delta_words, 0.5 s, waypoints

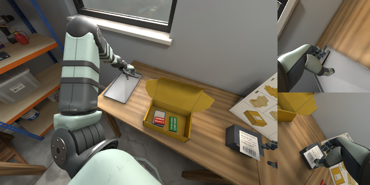R 493 456 57, 4 98 20, 20 -21 96, 40, tips 12 13 104, 17 66 105, 3 65 105, -11 66 102. L -61 530 576, 0 100 1, -62 0 -78, 52, tips 12 -7 104, 18 -71 105, 3 -72 105, -11 -72 102. Base. Head 37 52. Camera 625, 0 78 62, 100 0 0

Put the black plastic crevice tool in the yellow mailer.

R away 1 close 1t500501500i500500500m500500500r500500500 L left 20 down 17 away 102 ccw 14 open 1t501500500i500500500m500500500r500500500 B500500500
